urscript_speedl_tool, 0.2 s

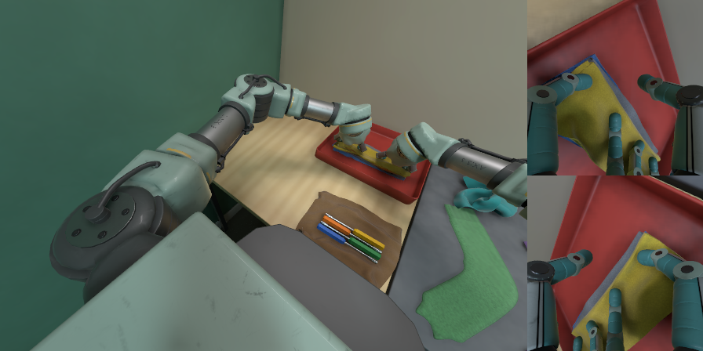R 476 441 452, 45 71 54, -45 70 -55, 62, tips 0 -39 147, 33 19 147, -34 20 147. L 352 440 549, 45 71 54, 45 -70 55, 62, tips 0 39 147, 34 -20 147, -33 -19 146. Base. Camera 482, 0 77 64, 100 0 0

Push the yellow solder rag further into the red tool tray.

speedl(in_tool([0.002, -0.022, 0.023, 0.00, 0.00, 0.00]), a=5) # right
rq_move(143) # right
set_thumb([0.000, 0.000, 0.000]) # right
set_index([0.000, 0.000, 0.000]) # right
set_middle([0.000, 0.000, 0.000]) # right
speedl(in_tool([0.000, 0.027, 0.023, 0.00, 0.00, 0.00]), a=5) # left
rq_move(144) # left
set_thumb([0.000, 0.000, 0.000]) # left
set_index([0.000, 0.000, 0.000]) # left
set_middle([0.000, 0.000, 0.000]) # left
set_base([0.000, 0.000, 0.00])
